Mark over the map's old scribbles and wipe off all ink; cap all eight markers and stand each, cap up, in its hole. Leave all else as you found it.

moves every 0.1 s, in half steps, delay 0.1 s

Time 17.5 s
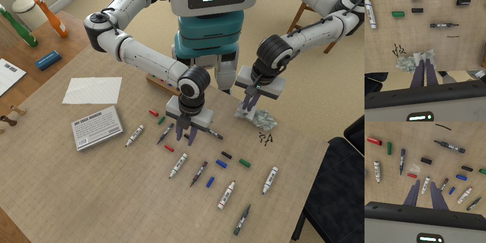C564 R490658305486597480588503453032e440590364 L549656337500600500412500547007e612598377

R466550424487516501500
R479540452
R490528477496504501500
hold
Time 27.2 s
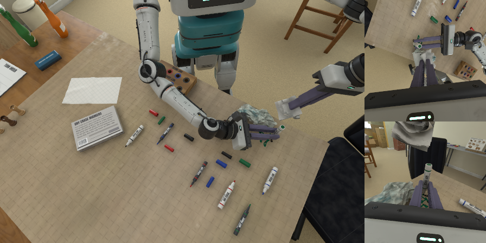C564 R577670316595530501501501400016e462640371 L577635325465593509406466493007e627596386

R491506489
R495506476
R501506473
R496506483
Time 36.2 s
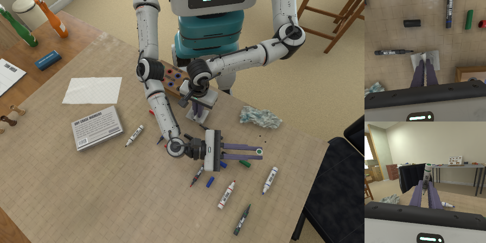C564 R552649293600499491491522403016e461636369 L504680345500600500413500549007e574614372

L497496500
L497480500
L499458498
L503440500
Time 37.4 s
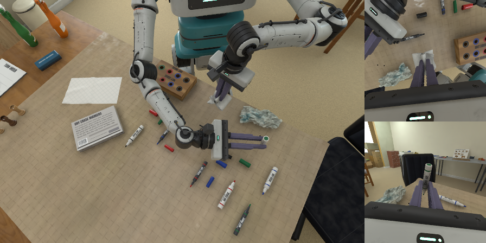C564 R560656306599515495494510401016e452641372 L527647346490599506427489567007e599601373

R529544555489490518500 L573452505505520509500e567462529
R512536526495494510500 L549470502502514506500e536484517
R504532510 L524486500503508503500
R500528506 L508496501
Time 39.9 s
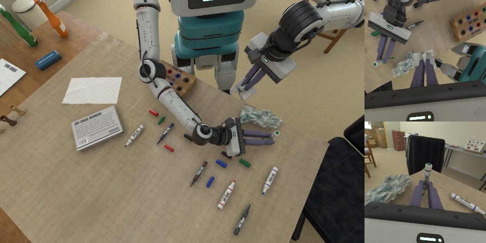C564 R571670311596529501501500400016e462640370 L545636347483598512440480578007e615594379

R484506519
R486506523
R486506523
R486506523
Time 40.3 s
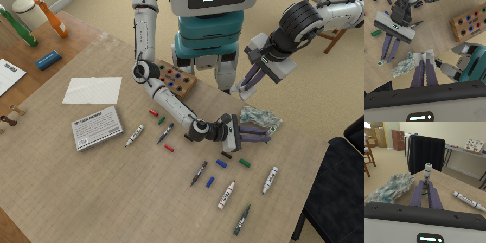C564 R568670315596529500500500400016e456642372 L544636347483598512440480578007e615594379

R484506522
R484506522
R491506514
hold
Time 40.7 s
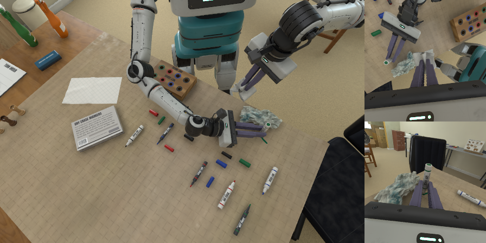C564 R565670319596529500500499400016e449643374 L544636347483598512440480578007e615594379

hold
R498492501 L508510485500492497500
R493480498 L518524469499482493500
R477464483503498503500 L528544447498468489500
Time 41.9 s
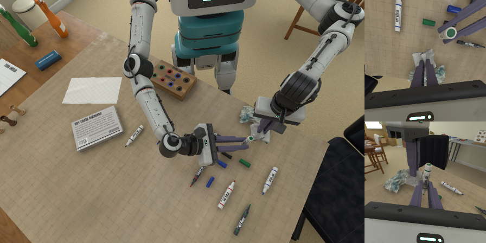C564 R544659304593536512509508401016e452628365 L561666317499600501404499526007e608601376

L502564496497498500500
L500550500
L500532500
L498514501
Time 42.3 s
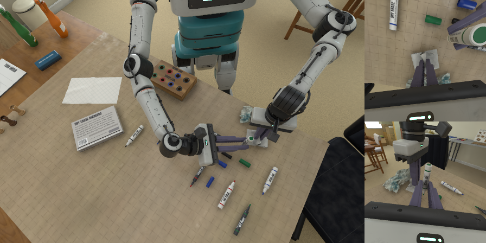C564 R544660304593536512509508401016e452628365 L561679317500600500403500525007e608608376

hold
L500500500
hold
L506502498
L535504488
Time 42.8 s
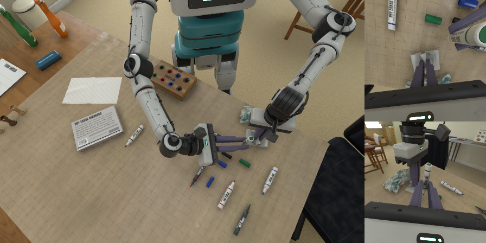C564 R544660304593536512509508401016e452628365 L561680317500600500403500525007e608609376

L562506480
L549508484
L516508497
L485510507
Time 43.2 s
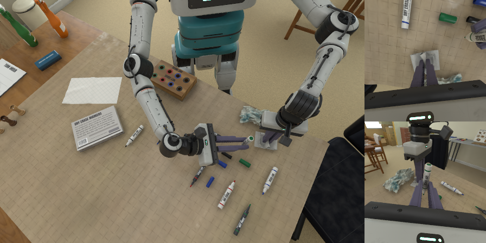C564 R544659304593536512509508401016e452628366 L570680314499600500403499525007e611609377

R500502500 L469510513
L459510517
L462510514
L494510505
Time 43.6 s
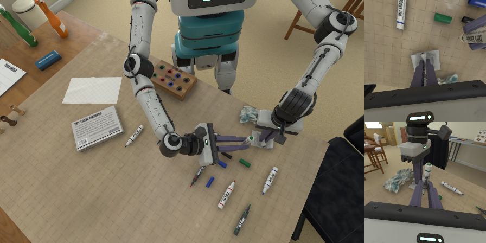C564 R544660305593536512509508401016e452628366 L566680315500600499403500525007e610610377

L526510496
L529510494
L514510498
hold
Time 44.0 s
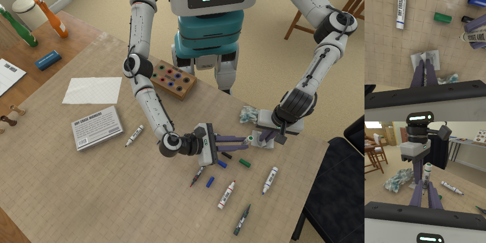C564 R544660305593536511509508401016e452628366 L567680315499600500403499525007e610610377

hold
hold
R485498495500500497500 L506498500
R462494490499502493500 L506484500
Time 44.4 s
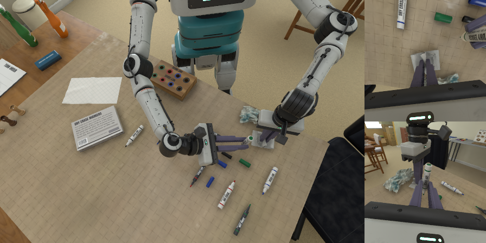C564 R544659305593536512509508401016e452628366 L567680315499600500403499525007e611610377

R434490485496506490500 L500460500
R420484484495506485500 L497438500
R430486487497506487500 L498428501
R454492490498504491500 L494432502500502500500
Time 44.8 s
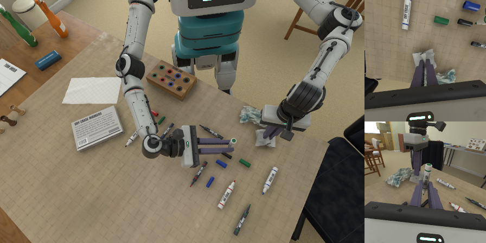C564 R529657301596528507506505400016e444630368 L568670315500600500403500525007e611606377

R478496496 L472444508500508500500e489468494
L446462517502516499500e477476491
L414480527502524499500e457488484
L388494533500530500500e443498480
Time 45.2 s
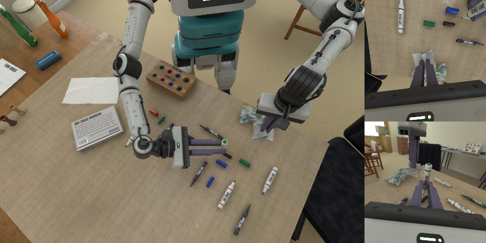C564 R525656300597525506505504400016e441631369 L559659318500600500406500533007e609600376

R500500500 L380502538500532500500e436502481
L380504538500532500500e426500482
L378504540500534500500e423500487
L380504538500534500500e416498491
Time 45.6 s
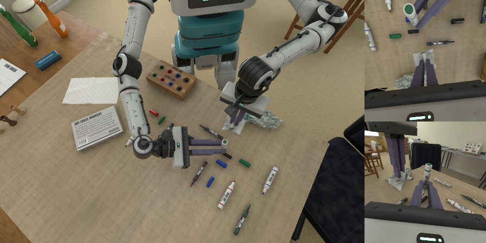C564 R525656300597526506505504400016e441631369 L533660326500600500417500555007e595600372

L383502536501532502500e411500495
L388502533501530502500e412498502
L414502527498522501500
L446502517498514501500
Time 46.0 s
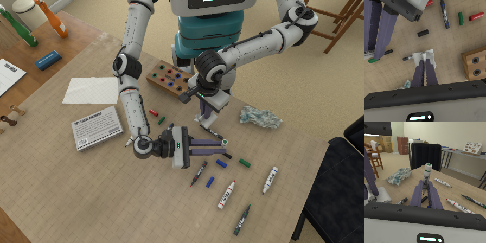C564 R525656300596526506505504400016e441631369 L508660334500600501432500573007e575599371

L475498508
hold
L499500498498502501500
hold
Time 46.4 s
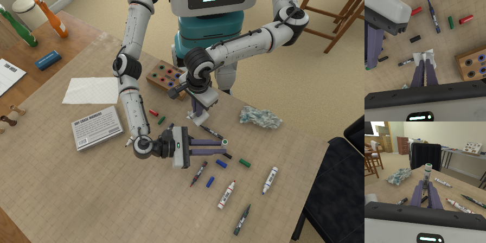C564 R525656300596526506505504400016e441631369 L503660336500600500435500576007e569599372

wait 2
B500500499
B500500493
B500500482
B500500470
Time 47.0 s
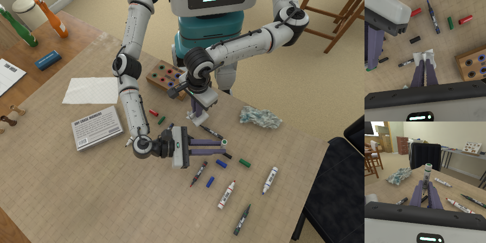C564 R524656300597526505504504400016e440631370 L503660336499600500436500577007e569599371

R497500500 L498500501 B500500460
R497500500 L498500501 B500500450
L498500501 B500500441
B500500434
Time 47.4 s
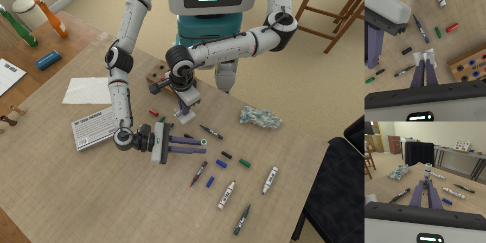C564 R505656301596526493492504400016e431631380 L489660339499600500446500584007e559599366

R498500501 L497500500 B500500429
R498500501 B500500425
B500500424
B500500424
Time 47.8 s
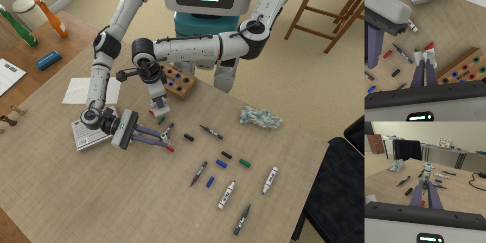C564 R472656308593526473471504404016e416631401 L464660348500600500465500594007e538599360

B500500426
B500500429
B500500435
B500500442
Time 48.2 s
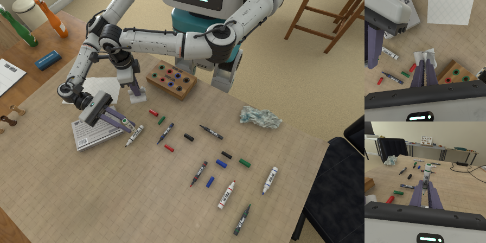C564 R440656323584526452450504413016e407631426 L441660364500600500487500599007e516599359

B500500451
R502500499 L502500499 B500500461
B500500472
R503498497 L502500499 B500500484
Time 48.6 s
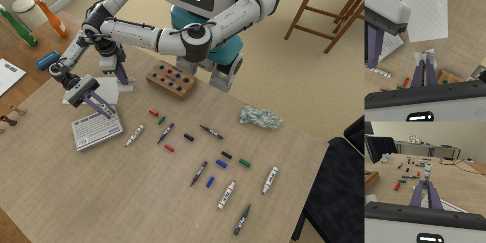C564 R420656337576526440437504422016e403631444 L428660377500600500503500600007e501599360

R505498496 L502500499
R503500497
L502500499
hold
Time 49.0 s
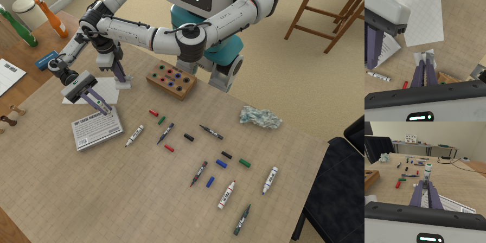C564 R418656339574526438435504424016e403631447 L426660380499600500506500600007e499599361

hold
hold
hold
L500510500
L498522501
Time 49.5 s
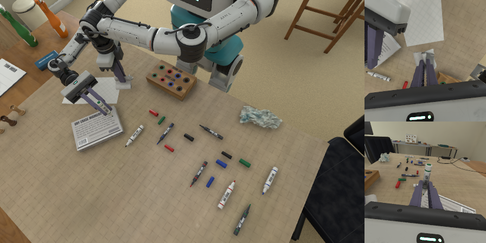C564 R418656339574526438435504424016e403631447 L426660380499600500506500600007e499599360

L497540500
L497554500
L497558500
L497552500
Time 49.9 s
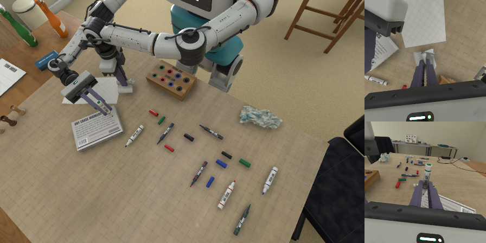C564 R418656339574526438435504424016e403631447 L426668380500600500506500600007e499604361

L498540501
L497528500
L499514498
hold
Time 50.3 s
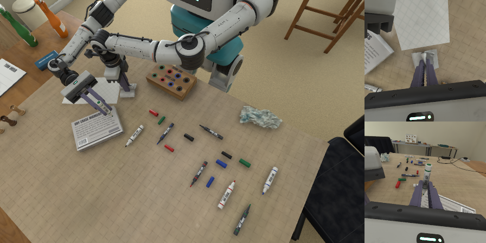C564 R418656339574526438435504424016e403631447 L425678380499600500506500600007e498609362

L500500500500498500500
hold
hold
L500500500500500500540
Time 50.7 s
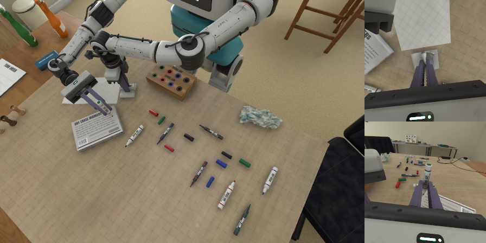C564 R417656339574526438435504424016e403631447 L425678380499600500505500600007e498609362

L500500500500500500540
L500500500500500500540
L500500500500500500540
L500500500500502500533
hold
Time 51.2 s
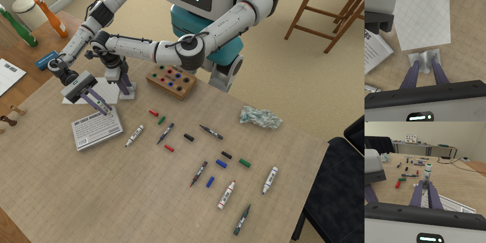C564 R418656339574526438435504424016e403631447 L425678380499600500505500600047e498609362

L500500500500500500500
hold
hold
hold
hold
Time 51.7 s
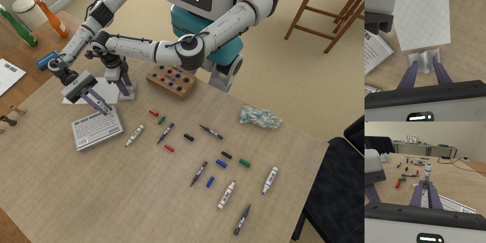C564 R418656339574526438435504424016e403631447 L425678380499600500505500600047e498609362

hold
hold
hold
L500488500500500500490
L503474500500500500490
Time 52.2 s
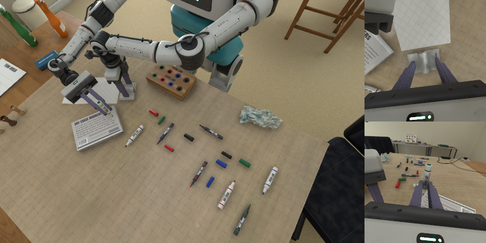C564 R418656339574526438435504424016e403631447 L425678380500600500505500600060e498609362

L512460492500502500472
R503500500502500499500 L525454481499504498500e523470472
R519498497512500492500 L557466459497506497500e543478449
R540498497525502486500 L584482441498510494500e570490431
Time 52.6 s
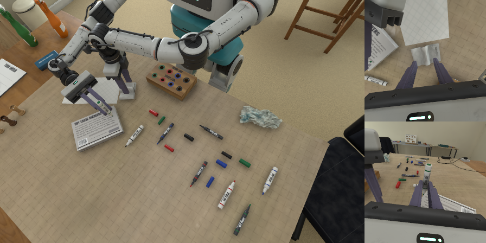C564 R418656339575526438435506424016e403631447 L429669377500600499507501600049e501605358

R569494494546502476500 L600494426498514494500e585496427
R590492494565504468500 L609498421496516493500e596494430
R607490492575506464500 L613500420498516491500
R610490495579510466500 L612500419498514491500
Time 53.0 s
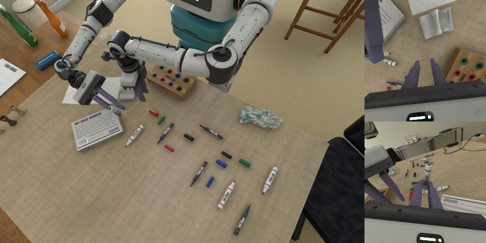C564 R435655338579533448439547436016e403629445 L452668360503600496518503598032e519603343

R605490493579512469500 L612502419498514491500
R603490493577512473500 L612502422498514491500
R607490492580514476500 L608500423498514491500e598490476
R611488494584516478500 L603500427498514491500
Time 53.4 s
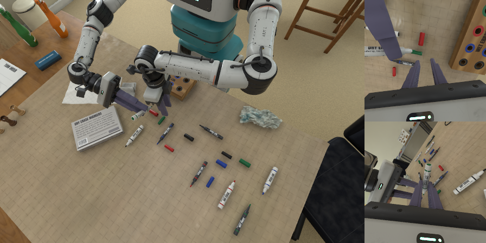C564 R458653336584540463451585482016e406624437 L476668343508600494528504596032e542603333

R608488494584518480500 L605498425498514491500
R601490494579518484500 L609498421498514491500
R578492496563514490500 L611500420498514491500
R550494496540510494500 L611500420498516491500e591492511
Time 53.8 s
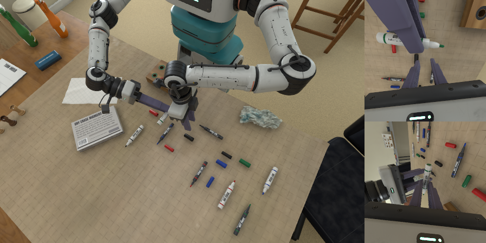C564 R481651335586546479464584540016e416617425 L499668326512599491539503592032e563602331

R521498497519506497500 L609500421498516491500e585490516
R506500500 L609498421498514491500e579494521
L612500422498514491500e572498522
L609500421498514491500e563498524
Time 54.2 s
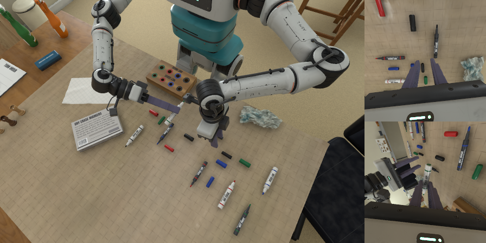C564 R486650334586547482467579552016e420615421 L523668308516598489549502587032e583601334

L596506430498512491500
L578512443498510494500
L549516465499508496500
L522516483
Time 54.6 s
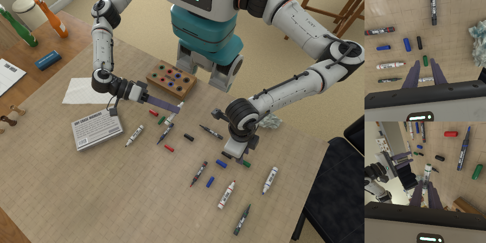C564 R486650334586547482467579552016e420615421 L543669294520597486557500582032e595601339

L506510495
hold
hold
L502522499
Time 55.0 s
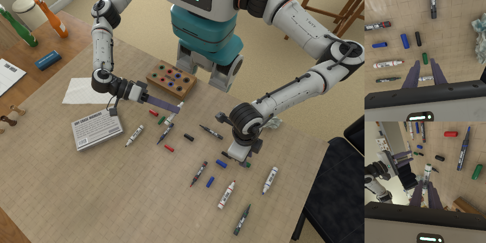C564 R486650334586547482467579552016e420615421 L544671293520597486558500582032e596602339

L502542499
L502542499
L499532498
L500518500
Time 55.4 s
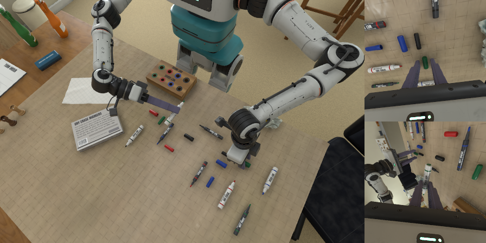C564 R486650334586547482467579552016e420615421 L545679292521597486557500582032e596603339

hold
L500500500
hold
L500500500500500500468
L500500500
hold
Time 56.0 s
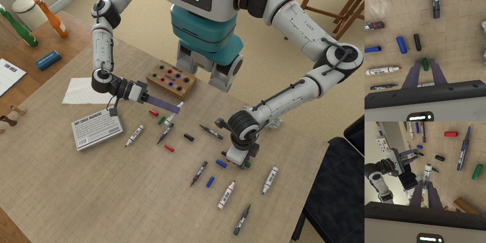C564 R486650334586547482467579552016e420615421 L545680292520597486558500582032e595604339

hold
hold
hold
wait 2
R506510500500498500500 L500488500
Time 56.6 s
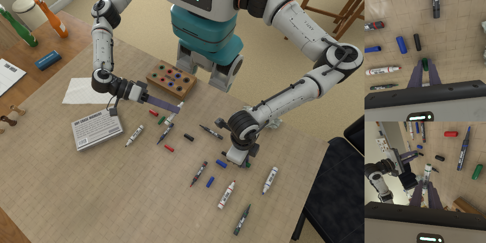C564 R486650334586547482467579552016e420615421 L545680292520597486558500582016e595604339

R511520501499496498500 L497472503500502500500
R514524504 L486458517504514502500
R512518505497498500500 L473450536510528505500
R508510503 L454450563516546510500
